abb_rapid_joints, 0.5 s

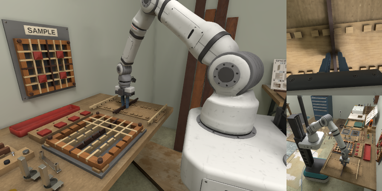R joints 30 49 98 0 33 68, 545 -281 17, 0 0 -100, -99 15 0, 19. Torso joints 530. Base. Camera 163 481 361, 31 -90 -31, -94 -33 1
MoveAbsJ [30.1,48.7,98.1,0.0,33.0,68.4], vmax, fine, tool0;
g_MoveTo 18.8;
Set_torso [529.8];
Set_base [0.0,0.0,0.0];

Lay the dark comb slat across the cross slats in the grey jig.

g_MoveTo 0.0;
